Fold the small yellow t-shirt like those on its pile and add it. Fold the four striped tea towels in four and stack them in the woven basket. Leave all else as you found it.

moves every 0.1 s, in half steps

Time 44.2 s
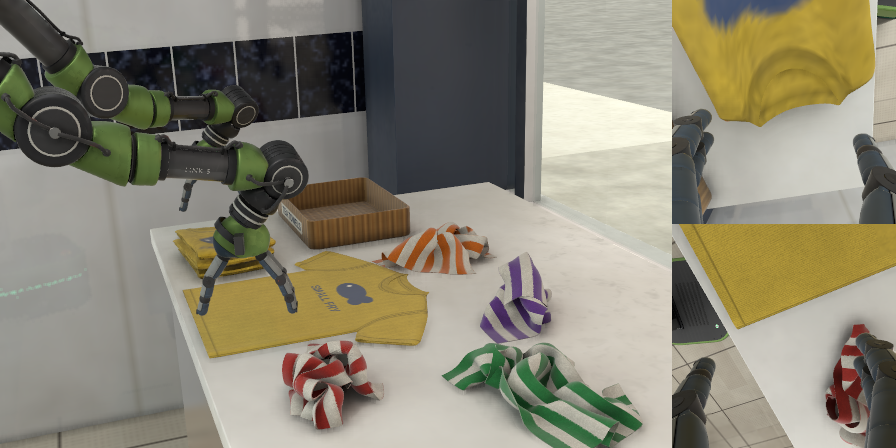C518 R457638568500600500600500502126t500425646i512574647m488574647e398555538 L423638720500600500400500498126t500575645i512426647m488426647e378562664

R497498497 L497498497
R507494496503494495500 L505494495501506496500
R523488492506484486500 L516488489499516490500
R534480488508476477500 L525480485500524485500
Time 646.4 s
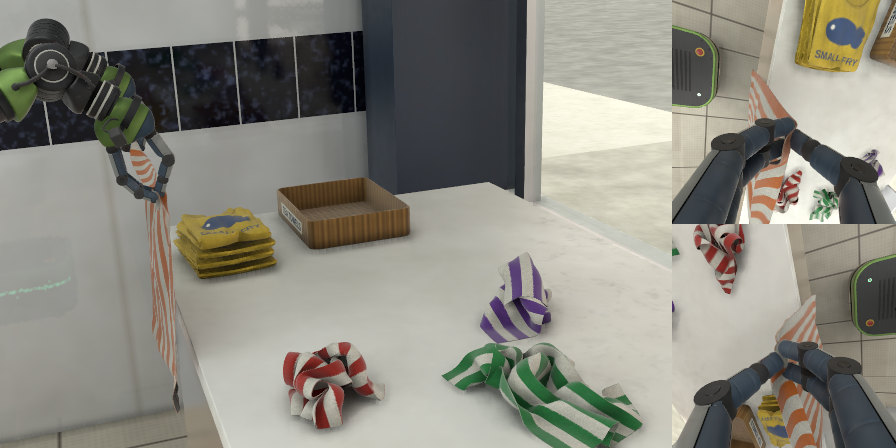C518 R425589571525596509405526483000t500492645i512503646m488504646e326565513 L403584637525596508586474543000t500510644i512501645m488498646e291565632

R561502518496500514500 L561502518496500514500
R543500513496500509500 L543500513496500509500
L523498508
R506498500499500502500
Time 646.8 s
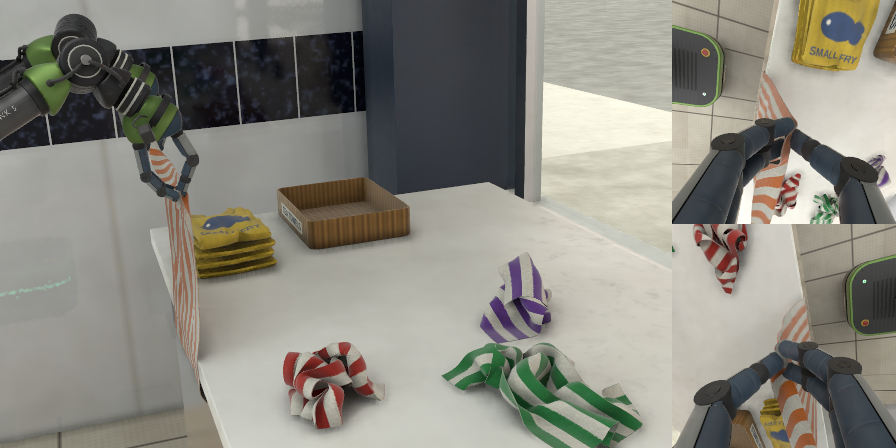C518 R432590573520598507404521483000t500492645i512503646m488504646e335567521 L410585639520598506588479543000t500510644i512501645m488498646e303567631

hold
hold
hold
hold
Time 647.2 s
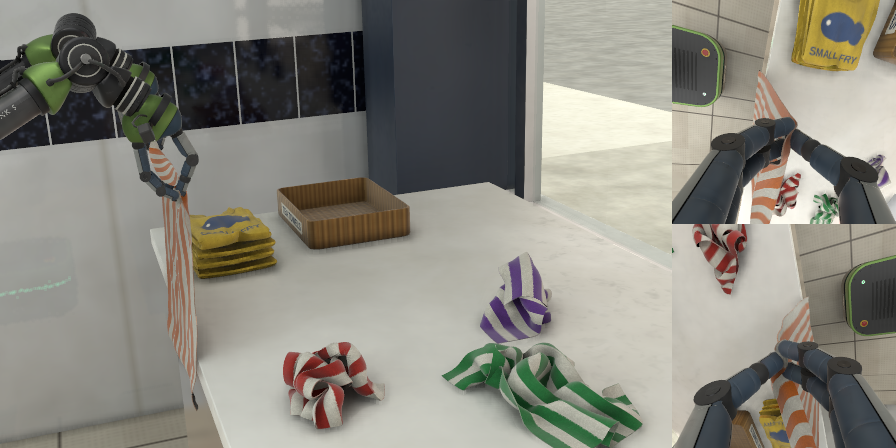C518 R432589573519598507404520483000t500492645i512503646m488504646e336567521 L410585639520598506588479543000t500510644i512501645m488498646e304567631

B503500500
B511500500
B522500500
B534500500
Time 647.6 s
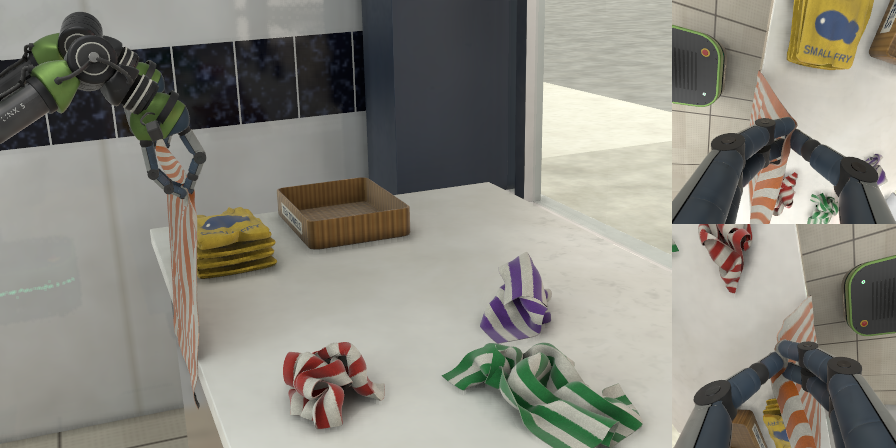C518 R436589574520598507404521483000t500492645i512503646m488504646e340567523 L414584640521598506588479543000t500510644i512501645m488498646e308567632

B544500500
B551500500
B555500500
B556500500
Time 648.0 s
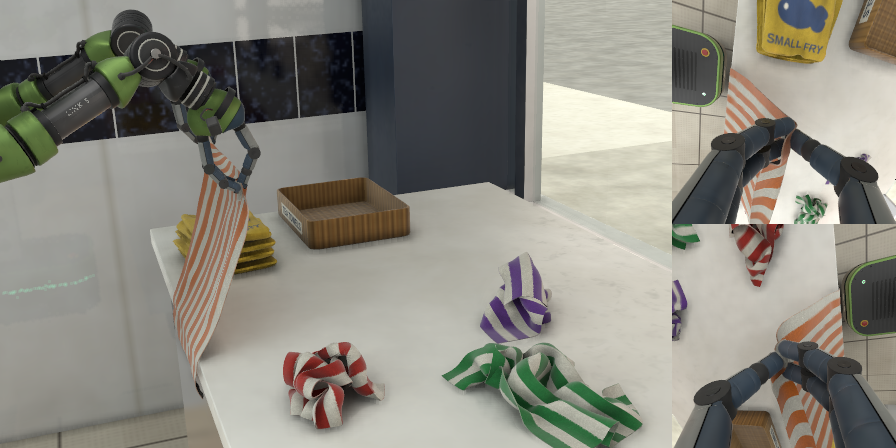C518 R458590582519598507404520483000t500492645i512503646m488504646e359567529 L437585647520598506588479543000t500510644i512501645m488498646e327567638

B553500500
R493496498 B547500500
B539500500
B530500500
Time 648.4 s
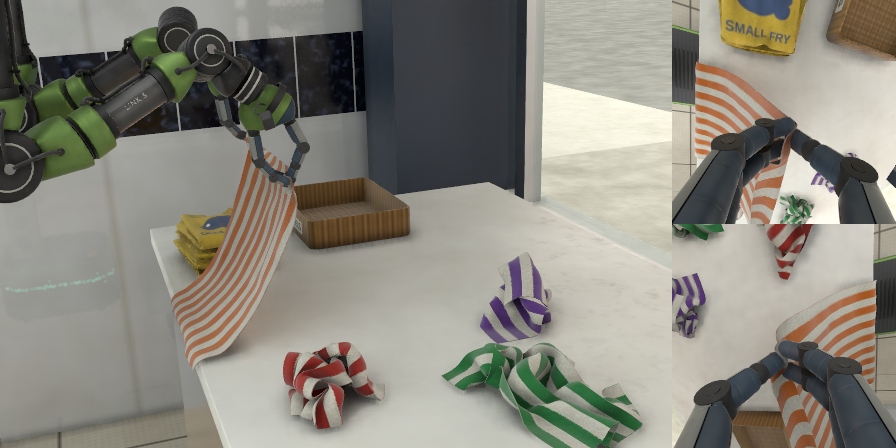C518 R476590587519598507404520483000t500492645i512503646m488504646e378567535 L455585653520598506588479543000t500510644i512501645m488498646e346567644

B519500500
hold
hold
hold
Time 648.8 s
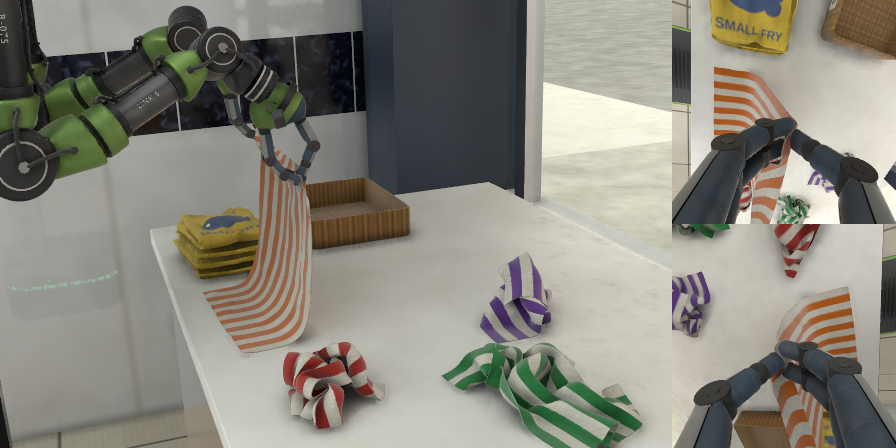C518 R479589588519598507404520483000t500492645i512503646m488504646e382567536 L457585654520598506588479543000t500510644i512501645m488498646e350567646

hold
hold
hold
hold
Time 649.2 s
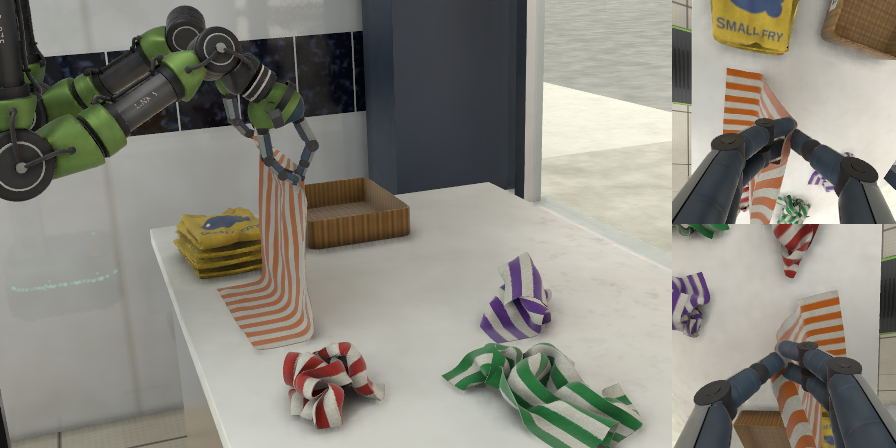C518 R479589588519598507404520483000t500492645i512503646m488504646e383567536 L457585654520598506588479543000t500510644i512501645m488498646e351567646

hold
hold
hold
hold
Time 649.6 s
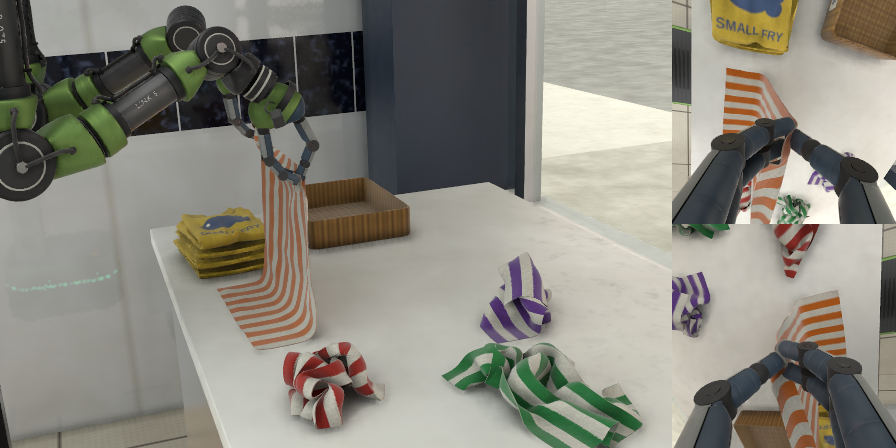C518 R479589588519598507404520483000t500492645i512503646m488504646e383567536 L457585654520598506588479543000t500510644i512501645m488498646e351567646

hold
hold
hold
R498500499 L498500499
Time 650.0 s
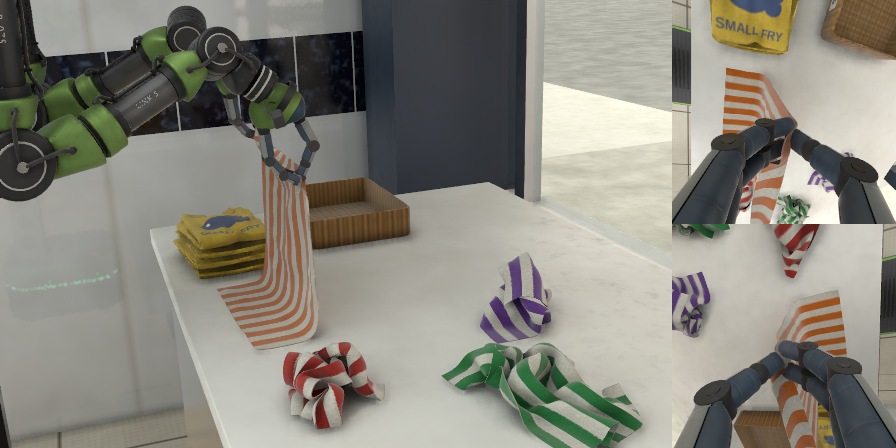C518 R479589588519598507404520483000t500492645i512503646m488504645e383567536 L457585654520598506588479543000t500510644i512501645m488498646e351567646

R496508499e500510500 L496508499e500510500
R496524499e500526500 L496524499e500526500
R498544499e500542500 L496544499e500542500
R498562499e498552499 L498562501e498552501
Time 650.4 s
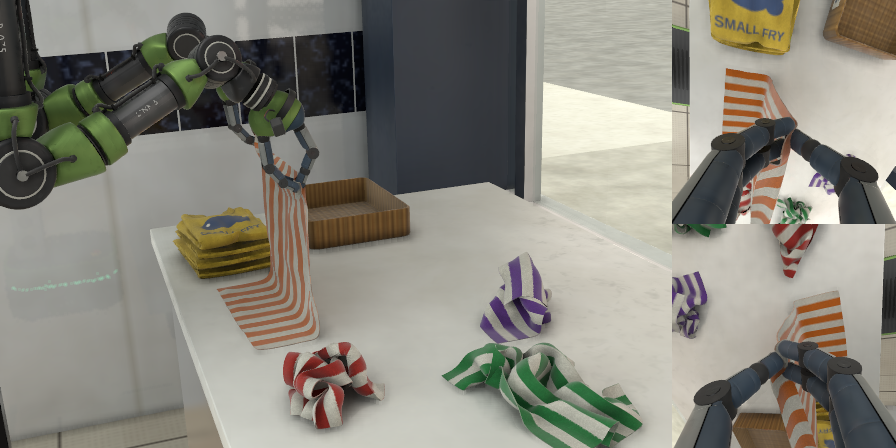C518 R479594588520598507404520483000t500492645i512503646m488504645e383569536 L457589654520598506588479543000t500510644i512501645m488498646e350570646

R500568500e498556499 L500568500e496556501
R498564499e498556499 L500564500e498558501
R498558499e500558500 L498558499e498558501
R498554499e500558500 L496554499e500558500
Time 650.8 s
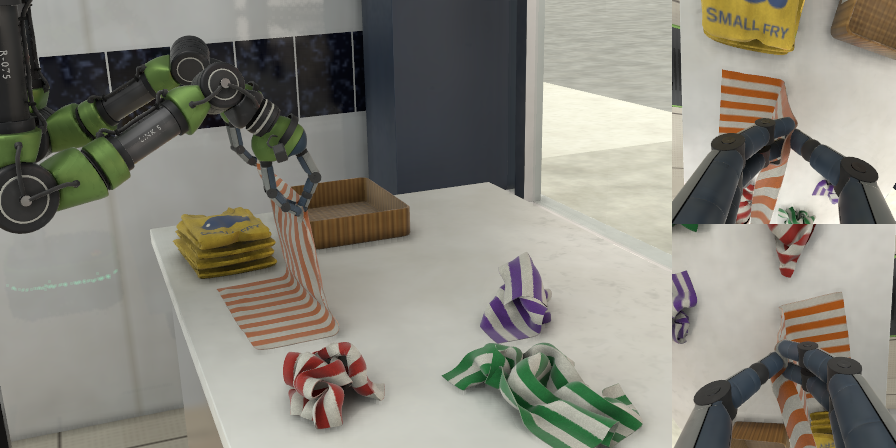C518 R479604588519598507404520483000t500492645i512503646m488504646e382578536 L457599654520598506588479543000t500510644i512501645m488498646e350578646

R498556499e500558500 L496554499e500558500
R498550499e502558501 L498550501e504558499
R498536499e505552503 L498536501e506552500
hold
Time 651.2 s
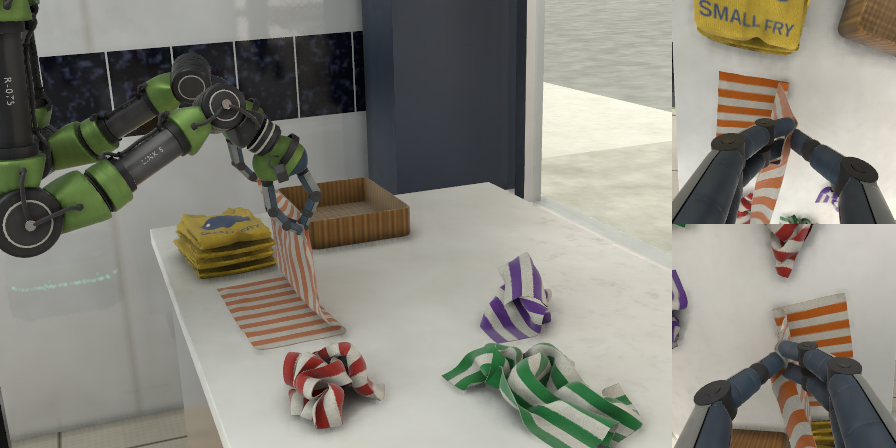C518 R479611588519598507404520483000t500492645i512503646m488504646e382587536 L457607654520598506588479543000t500510644i512501645m488498646e350587646

hold
hold
hold
hold
